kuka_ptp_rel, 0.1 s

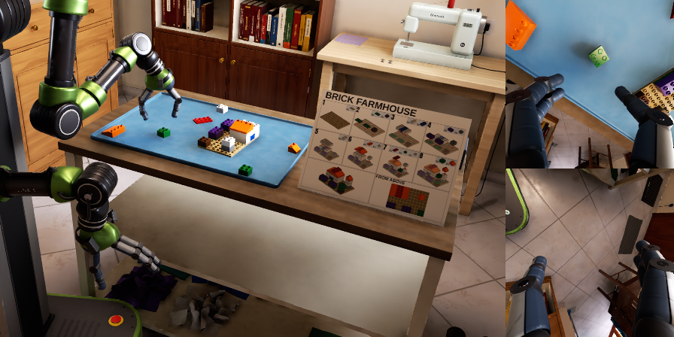R joints 1 -33 129 0 -105 0, 307 -227 2, 52 -2 -86, 86 -3 52, 126, tips 0 -75 146, 12 74 147, -12 74 147. L joints 63 -22 139 27 -88 140, 243 437 102, -1 0 -100, 95 30 -1, 75, tips 0 47 145, 12 -45 147, -12 -45 147. Torso joints 604. Base. Camera 586 -1149 817, -2 87 -49, 100 6 7

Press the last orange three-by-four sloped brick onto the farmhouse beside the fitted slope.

L: PTP_REL {A1 5.24, A2 -1.42, A3 0.28, A4 -1.02, A5 1.60, A6 1.17}
L: GRIP(75.3)
